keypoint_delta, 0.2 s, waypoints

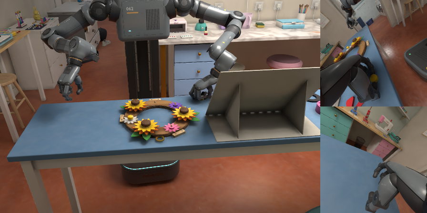R -384 519 1005, 1 100 -1, -43 -1 -90, 26, tips 17 17 107, 27 76 109, 6 43 75, -13 40 67. L 187 604 1118, 0 100 0, 97 0 23, 13, tips 17 -26 108, 26 -67 109, 6 -44 75, -13 -40 67. Base. Camera 603, -1 49 87, 100 2 0

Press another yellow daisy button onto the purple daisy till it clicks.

R500500500502500504498500496t500500500i500500500m500500500r500500499 L500500500494500498506500501t500495500i500505500m500500500r500501499 B500500500
